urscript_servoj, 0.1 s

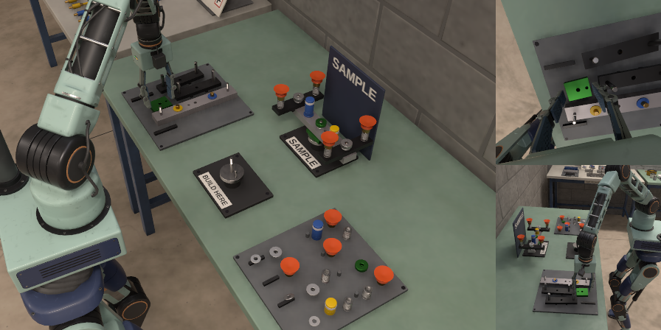R joints -40 49 22 90 -23 46 -28, 353 447 898, 0 -1 -100, 99 15 0, 64. Torso joints 416. Base. Camera 32 -833 1935, 30 63 -72, 90 -43 0
servoj([-0.6899, 0.8614, 0.3769, 1.5623, -0.4086, 0.8003, -0.4879])
rq_move(137)
set_torso([0.416])
set_base([0.000, 0.000, 0.0000])

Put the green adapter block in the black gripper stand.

servoj([-0.6982, 0.8867, 0.3653, 1.5605, -0.4160, 0.7753, -0.4762])
